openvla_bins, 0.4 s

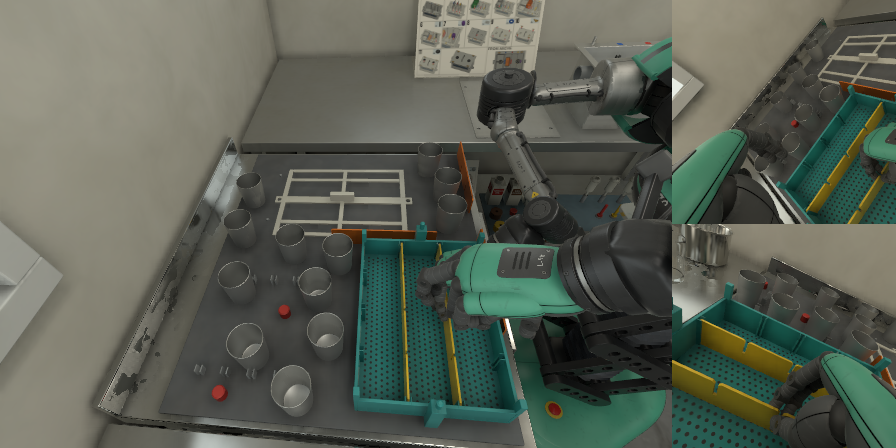R 198 154 609, -5 83 55, -99 -11 6, 0, tips 15 40 124, 24 55 125, 6 55 125, -10 43 55, -22 42 51. L 160 97 393, 6 66 75, 89 31 -35, 90, tips 15 6 124, 23 -96 126, 6 -101 125, -10 -40 66, -21 -39 60. Base. Camera 624, -7 -66 -74

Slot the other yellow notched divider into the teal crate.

128 127 127 128 128 128 19 127 122 129 128 133 128 128 133 129 128 128 128 128 128 128 127 127 131 127 130 131 140 128 115 128 128 140 128 128 140 128 128 128 128 128 128 128 128 128 128
